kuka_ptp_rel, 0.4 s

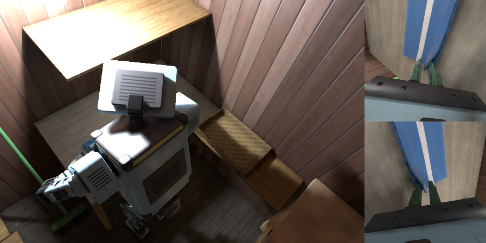R joints 96 24 -129 128 23 -81 34, 353 -106 46, 54 2 -84, 84 2 54, 18. L joints 52 35 -84 129 7 -95 -3, 347 115 45, 54 1 -84, -84 -2 -54, 18. Torso joints 481. Base. Camera -436 361 1446, 34 -47 -81, -70 -70 11

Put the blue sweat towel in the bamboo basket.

R: PTP_REL {A1 -0.53, A2 0.40, A3 0.58, A4 2.06, A5 2.43, A6 -0.37, A7 -0.19}
R: GRIP(21.8)
L: PTP_REL {A1 -1.16, A2 0.26, A3 0.28, A4 2.28, A5 2.05, A6 -2.04, A7 0.33}
L: GRIP(21.7)
